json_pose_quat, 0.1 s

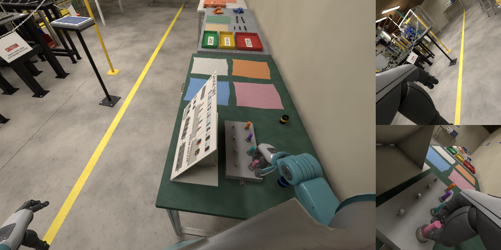R 295 -382 924, 7 3 -100, 90 -43 5, 5, tips 15 36 124, 21 61 126, 4 52 125. L 332 333 952, 20 2 -98, -97 -10 -20, 96, tips 15 12 123, 21 -106 124, 4 -106 125. Base. Head -20 49. Camera 105 -27 1492, 62 -23 -75, -35 -94 0
{"right": {"position": [0.295, -0.382, 0.924], "rotation": [0.008, 0.845, 0.534, 0.037], "gripper": 0.005, "thumb": [0.015, 0.036, 0.124], "index": [0.021, 0.061, 0.126], "middle": [0.004, 0.052, 0.125]}, "left": {"position": [0.332, 0.333, 0.952], "rotation": [0.076, -0.739, 0.666, -0.068], "gripper": 0.096, "thumb": [0.015, 0.012, 0.123], "index": [0.021, -0.106, 0.124], "middle": [0.004, -0.106, 0.125]}, "base": [0.000, 0.000, 0.000], "head": [-0.353, 0.851]}

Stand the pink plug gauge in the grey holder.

{"right": {"position": [0.295, -0.382, 0.921], "gripper": 0.000, "thumb": [0.016, 0.045, 0.122], "index": [0.021, 0.052, 0.123]}, "head": [-0.356, 0.851]}
